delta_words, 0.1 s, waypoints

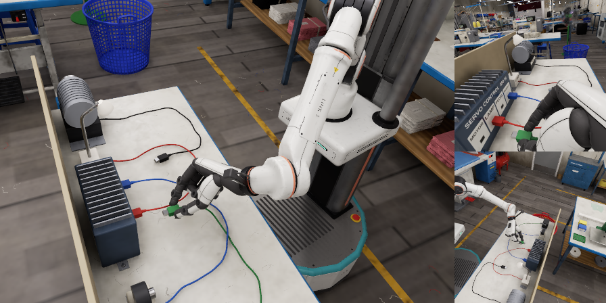R -53 738 575, -60 75 -26, -39 0 92, 3, tips 22 49 176, 23 85 178, 9 63 90, -14 59 80, -31 59 73. Base. Camera 817, 6 69 72, 100 -9 0

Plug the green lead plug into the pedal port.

R left 72 down 6 away 49 cw 3 close 3t502519493i502482493m500501499r500501500l501500500 B500500500
